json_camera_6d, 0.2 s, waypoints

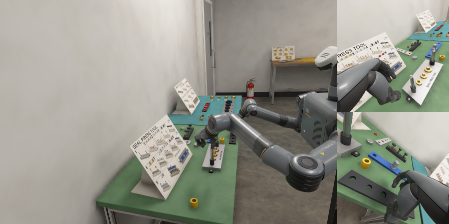R 467 135 1571, 10 94 33, -89 -6 45, 28, tips 17 16 111, 27 77 112, 6 44 74, -13 40 66. L 199 167 1112, 29 78 55, 74 19 -65, 34, tips 17 -21 124, 26 -72 125, 6 -72 125, -13 -40 67. Base. Camera 721, -10 -94 -33
{"right": {"position": [0.467, 0.135, 1.571], "rotation": [-0.439, 0.338, -0.832, -0.893, -0.060, 0.446], "gripper": 0.028, "thumb": [0.017, 0.016, 0.111], "index": [0.027, 0.077, 0.112], "middle": [0.006, 0.044, 0.074], "ring": [-0.013, 0.040, 0.066]}, "left": {"position": [0.199, 0.167, 1.112], "rotation": [0.612, -0.594, 0.521, 0.736, 0.188, -0.651], "gripper": 0.034, "thumb": [0.017, -0.021, 0.124], "index": [0.026, -0.072, 0.125], "middle": [0.006, -0.072, 0.125], "ring": [-0.013, -0.040, 0.067]}, "base": [0.000, 0.000, 0.000]}

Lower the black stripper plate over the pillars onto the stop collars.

{"right": {"position": [0.467, 0.136, 1.572], "rotation": [-0.438, 0.339, -0.833, -0.893, -0.061, 0.445], "gripper": 0.028, "thumb": [0.017, 0.013, 0.110], "index": [0.027, 0.079, 0.111], "middle": [0.006, 0.044, 0.075], "ring": [-0.013, 0.040, 0.067]}, "left": {"position": [0.176, 0.187, 1.066], "rotation": [0.573, -0.555, 0.603, 0.785, 0.161, -0.598], "gripper": 0.047, "thumb": [0.017, -0.015, 0.124], "index": [0.027, -0.079, 0.125], "middle": [0.006, -0.079, 0.125], "ring": [-0.013, -0.040, 0.066]}, "base": [0.000, 0.000, 0.000]}
